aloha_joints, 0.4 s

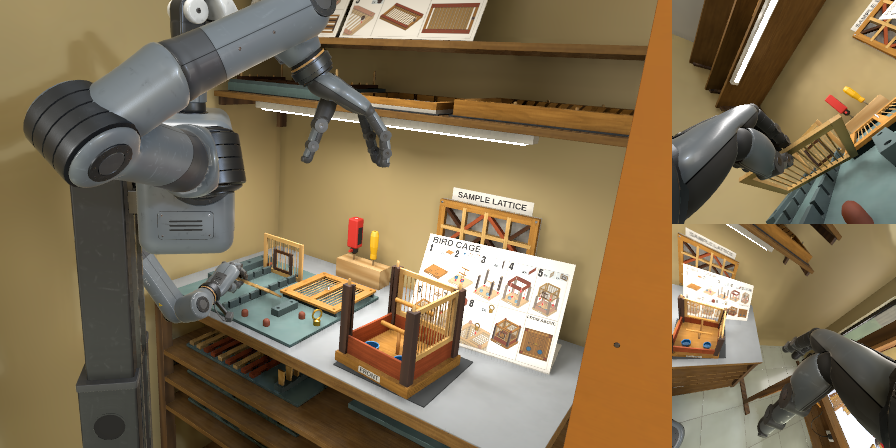R joints 99 139 -52 139 -58 82 -149, 301 -241 1441, 0 0 -100, 100 0 0, 96, tips 17 -13 122, 29 106 123, 6 107 125, -18 107 121. L joints -52 24 -18 87 -106 -84 145, 171 438 942, 42 78 -47, -36 -33 -87, 1, tips 16 -39 123, 24 -56 126, 6 -57 124, -13 -38 59. Torso joints 857. Camera 94 -1092 1588, 22 93 -29, 98 -21 6
[-0.904, 0.415, -0.314, 1.512, -1.857, -1.458, 2.527, 0.01, 0.016, -0.039, 0.123, 0.024, -0.056, 0.126, 0.006, -0.057, 0.124, -0.013, -0.038, 0.059, 1.724, 2.418, -0.908, 2.421, -1.018, 1.427, -2.600, 1.00, 0.017, -0.013, 0.122, 0.029, 0.106, 0.123, 0.006, 0.107, 0.125, -0.018, 0.107, 0.121, 0.857]

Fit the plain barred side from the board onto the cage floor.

[-0.939, 0.438, -0.307, 1.581, -1.817, -1.406, 2.506, 0.00, 0.023, -0.068, 0.109, 0.022, -0.034, 0.116, 0.006, -0.042, 0.116, -0.013, -0.038, 0.059, 1.724, 2.419, -0.908, 2.421, -1.018, 1.427, -2.600, 1.00, 0.017, -0.013, 0.122, 0.029, 0.106, 0.124, 0.006, 0.107, 0.125, -0.018, 0.107, 0.121, 0.857]
